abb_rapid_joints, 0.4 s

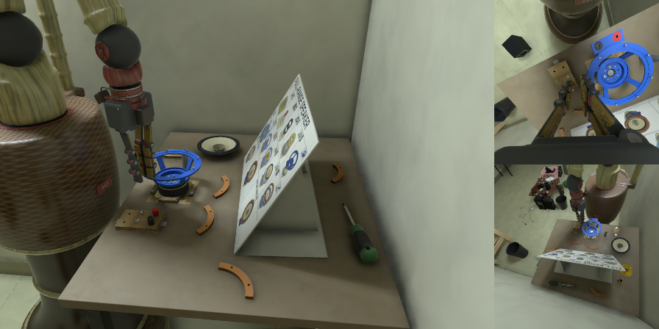R joints 12 0 35 124 2 22 -4, 380 -69 115, 0 1 -100, 18 98 1, 17. Torso joints 245. Camera 828 -681 539, -26 83 -49, 95 30 -1
MoveAbsJ [12.0,-0.1,34.5,123.7,2.2,21.8,-3.6], vmax, fine, tool0;
g_MoveTo 16.9;
Set_torso [245.2];

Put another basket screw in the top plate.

MoveAbsJ [15.9,6.8,37.1,121.6,0.4,14.4,-13.2], vmax, fine, tool0;
Set_torso [242.7];
